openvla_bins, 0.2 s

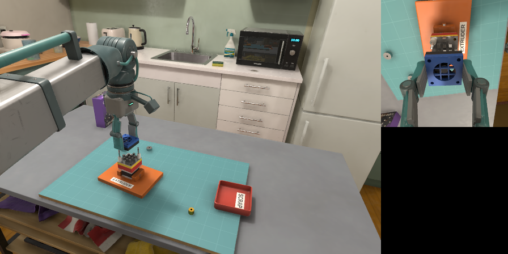R -175 34 633, -4 88 47, -43 41 -80, 47. Camera 1271, 4 -88 -47

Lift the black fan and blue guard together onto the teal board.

105 124 141 128 128 128 109
